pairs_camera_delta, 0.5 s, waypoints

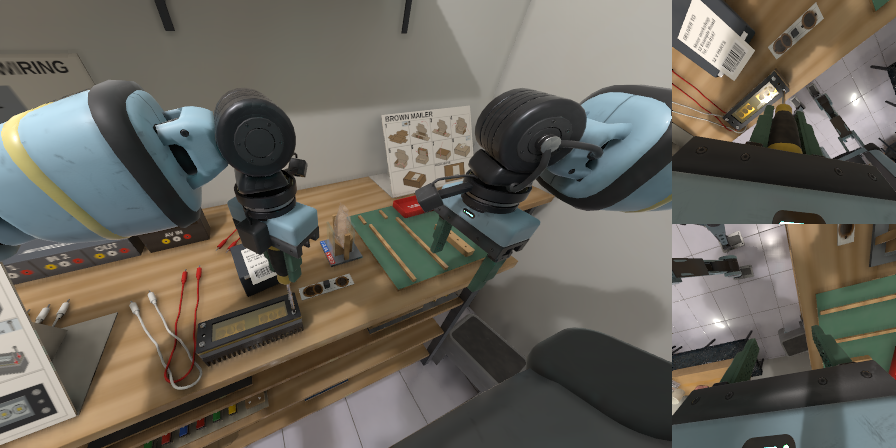R 195 64 365, 0 78 63, -36 -58 73, 75. L -81 69 355, 1 77 63, 86 32 -40, 29. Base. Head -21 39. Camera 471, 0 -77 -63

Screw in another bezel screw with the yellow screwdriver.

R: position x=+0 y=-1 z=+0 rotation rx=-0.1 ry=-0.1 rz=+0.0 | L: position x=-1 y=-2 z=-1 rotation rx=-0.3 ry=-0.6 rz=-0.5 grip=-29 | base forward=+0 left=+0 turn_left=+0.0
